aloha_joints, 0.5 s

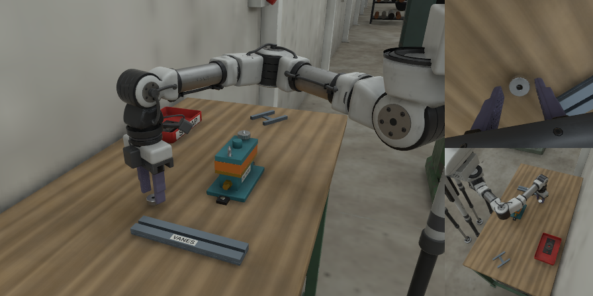R joints 37 93 -86 106 -86 93 5, 707 136 910, 0 0 -100, -90 44 0, 46. Torso joints 611. Base. Camera 321 667 1316, 35 -83 -43, -92 -38 -2
[0.645, 1.626, -1.504, 1.854, -1.499, 1.622, 0.093, 0.41, 0.611, 0.000, 0.000, 0.000]

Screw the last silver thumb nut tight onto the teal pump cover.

[0.646, 1.583, -1.520, 1.858, -1.544, 1.617, 0.094, 0.05, 0.614, 0.000, 0.000, 0.000]
